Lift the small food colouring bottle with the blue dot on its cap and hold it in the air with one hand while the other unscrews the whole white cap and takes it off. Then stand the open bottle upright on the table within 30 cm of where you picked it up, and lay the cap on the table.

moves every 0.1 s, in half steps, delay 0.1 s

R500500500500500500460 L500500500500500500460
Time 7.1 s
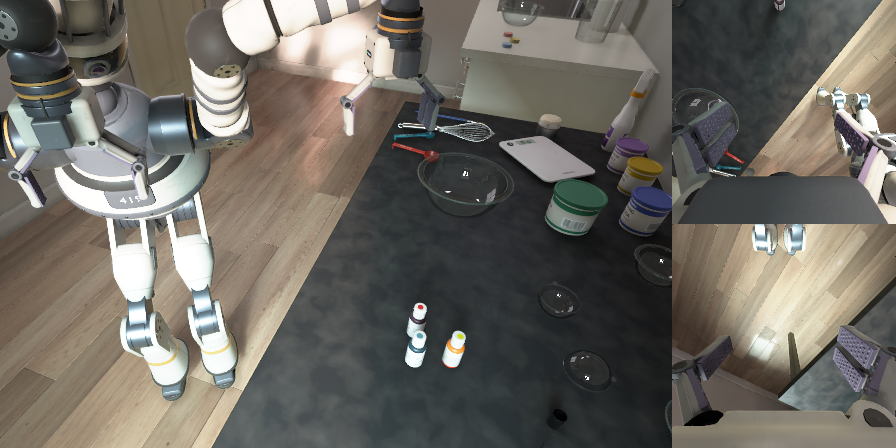C539 R414588365500600500596500527120e349549365 L519578402500600500404500473120e456546399

R503500500503502500460 L500502497500500500460
R506502500506504500460 L502504491500498500460
R513506498511508499500 L505512483499496499500
R521510495517512499500 L507518471497494497500
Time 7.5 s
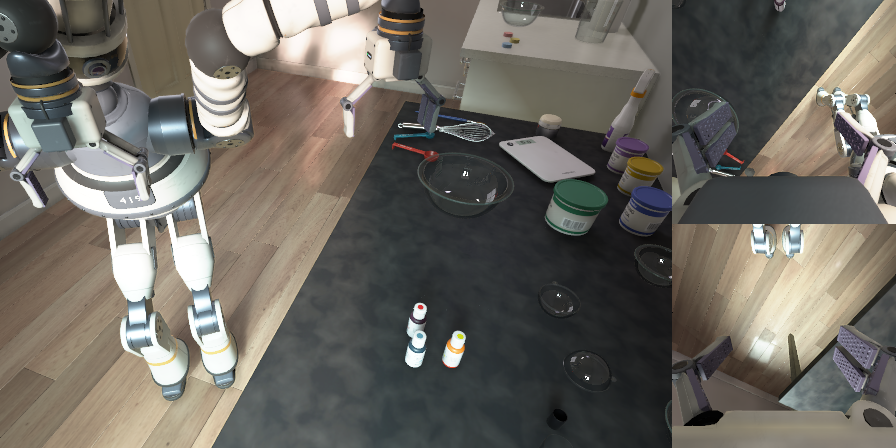C539 R415589365500600504597499525118e350550365 L519579400500600500404500472114e457546398

R529514494524518497460 L508524461496494499460
R535516494528522496460 L508528453496492499460
R535516494529522494469 L509530451494490497461
R536516493531522496500 L510530450494490497500e500524479
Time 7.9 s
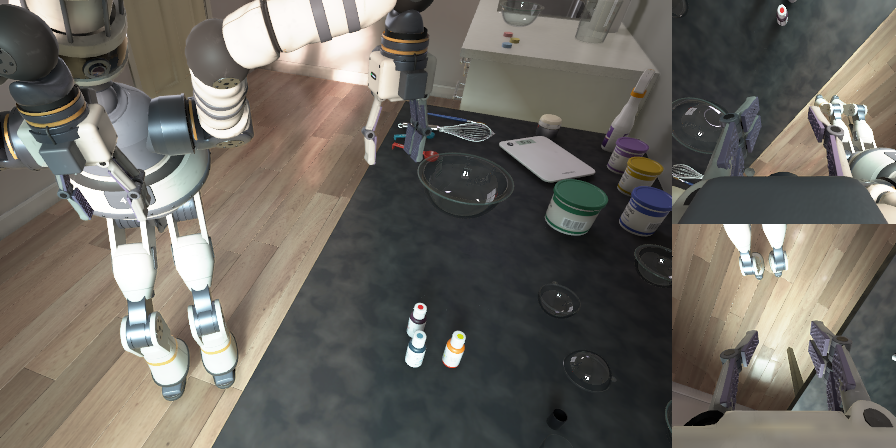C539 R422592364504597522599494510046e356555362 L521584392502600497406501466039e456549395

R538516494531524496500 L510530450494492497500
R538518494530524497500 L513530450496492496500
R538516494531524496500 L510530450494490497500
R538516494531522496500 L510530450494490497500
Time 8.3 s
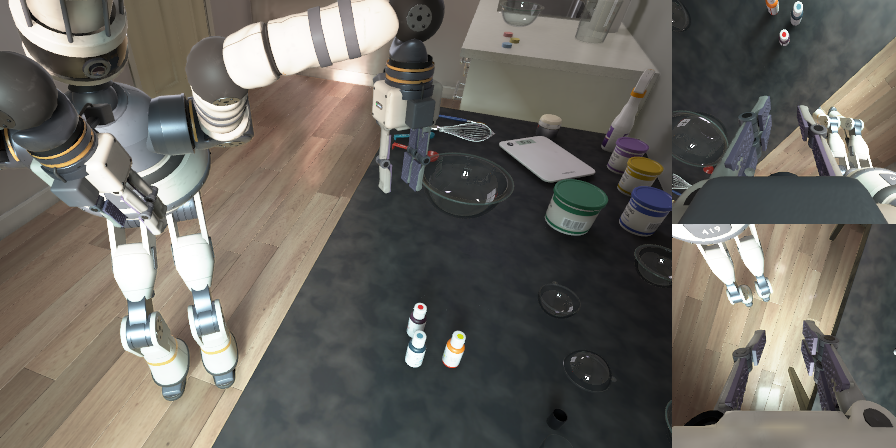C539 R430595362511590542599491492046e362562359 L523590382504600494408501460034e457554391

R539516492531522496500 L510532450494490497500
R539516492531524496500 L510530450494492497500e503524484
R538516494531524496500 L510530450494492497500e503526484
R538514494531524496500 L510530450494490497500e505524486
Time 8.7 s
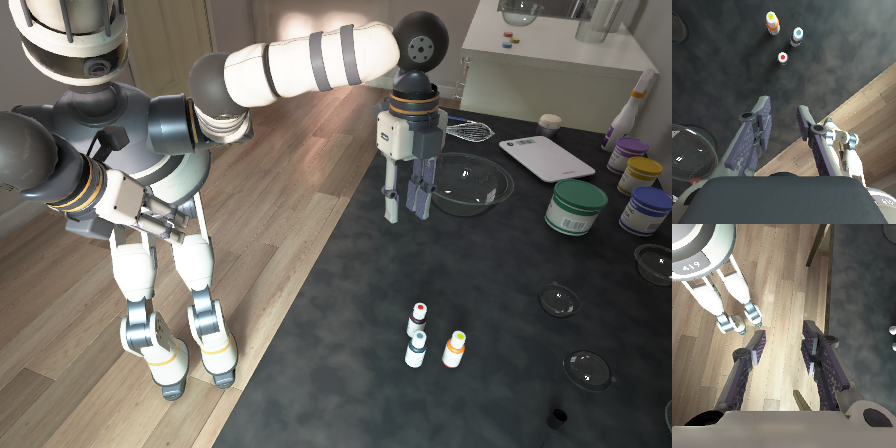C539 R437598361522579558596493474046e367571357 L525597371506599491411501454034e458559388

R539514492528524496500 L510530450494490497500e505522488
R538516491527524494500e509550487 L512530451496490496500
R541516491525528493500e498552482 L510530450494492497500
R541516491521530492500e485544478 L510530450493492496500
